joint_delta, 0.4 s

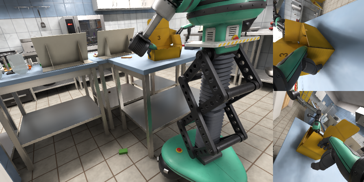R joints 32 47 -24 95 99 -74 -59, 478 -180 998, 7 28 -96, 19 94 29, 69, tips 15 5 125, 21 89 125, 4 89 125, -12 89 122, -27 88 109. L joints 29 30 -32 91 70 -63 -88, 521 97 886, 49 -10 -87, 18 98 -1, 3, tips 14 -35 124, 21 -54 125, 5 -53 125, -12 -54 120, -27 -61 109. Torso joints 333. Base. Camera -559 660 1117, 86 -32 -40, -38 -92 -9

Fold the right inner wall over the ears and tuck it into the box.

R578422397490374507595501t500500500i500500500m500500500r500500500l499502499 L495499500494501508486497t505467484i498520490m501508496r500500500l500500500 B500500500
